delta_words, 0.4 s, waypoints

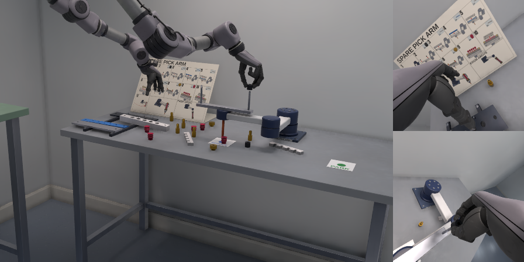R 219 310 1730, 0 100 0, 100 0 5, 14, tips 15 33 124, 22 61 124, 5 62 125, -12 43 56, -28 40 51. L -186 423 2087, 0 100 0, -45 0 -89, 96, tips 15 12 123, 26 -105 124, 5 -106 125, -16 -106 122, -40 -102 103. Base. Camera 564, 1 28 96, 100 -3 0

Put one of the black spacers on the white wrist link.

R down 10 tipaway 0 close 14t500508498i500498499m500493498r500500500l501499501 L right 0 B500500500
